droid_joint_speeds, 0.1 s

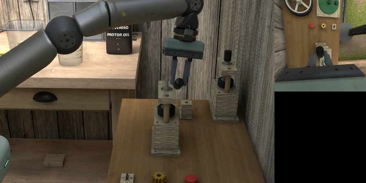R joints -21 54 1 34 -9 103 -75, 653 204 245, -12 -20 -97, -99 -7 14, 24. Torso joints 465. Camera 578 -954 748, -4 91 -42, 100 4 -1

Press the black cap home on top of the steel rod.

[-0.33, -0.32, -0.19, 0.60, -0.51, -0.30, -0.20, 0.89, 0.000]
